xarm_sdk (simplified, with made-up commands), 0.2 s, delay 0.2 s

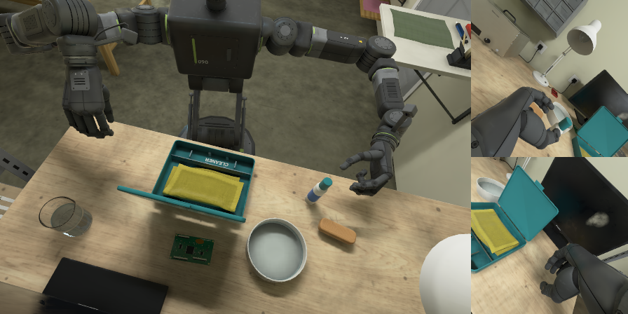R 477 -225 162, 4 0 -100, 99 14 4, 25, tips 15 27 124, 21 67 125, 4 66 125, -13 67 122, -27 69 109. L 556 370 123, 31 -94 -15, -95 -31 0, 39, tips 15 -20 124, 24 -73 125, 6 -74 125, -10 -40 66, -22 -39 60. Base. Camera 819 49 636, -50 5 -86, -3 100 8
right.set_servo_cartesian([476.7, -225.5, 162.3, 178.0, 0.4, 98.1])
right.set_gripper_position(218)
right.move_thumb(15.3, 27.1, 124.0)
right.move_index(20.8, 67.0, 124.9)
right.move_middle(4.0, 66.4, 125.4)
right.move_ring(-12.8, 66.7, 121.9)
right.move_little(-27.3, 68.8, 109.2)
left.set_servo_cartesian([555.8, 370.3, 122.7, -179.8, -81.6, -71.9])
left.set_gripper_position(342)
left.move_thumb(15.0, -19.7, 124.0)
left.move_index(23.8, -73.2, 125.5)
left.move_middle(6.1, -73.5, 125.1)
left.move_ring(-10.1, -40.2, 66.1)
left.move_little(-21.5, -39.2, 59.7)
base.move(0.0, 0.0, 0.0)

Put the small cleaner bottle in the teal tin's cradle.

right.set_servo_cartesian([476.8, -225.6, 162.3, 177.9, 0.4, 98.1])
right.set_gripper_position(219)
right.move_thumb(15.3, 27.2, 124.0)
right.move_index(20.8, 66.8, 124.8)
right.move_middle(4.0, 66.2, 125.4)
right.move_ring(-12.6, 65.9, 121.9)
right.move_little(-27.3, 68.9, 109.2)
left.set_servo_cartesian([561.4, 354.8, 120.7, -179.5, -81.9, -72.6])
left.move_thumb(14.9, -19.8, 124.0)
left.move_index(23.9, -73.9, 124.8)
left.move_middle(6.1, -73.9, 125.7)
left.move_ring(-10.3, -40.1, 65.5)
left.move_little(-20.7, -39.3, 59.3)
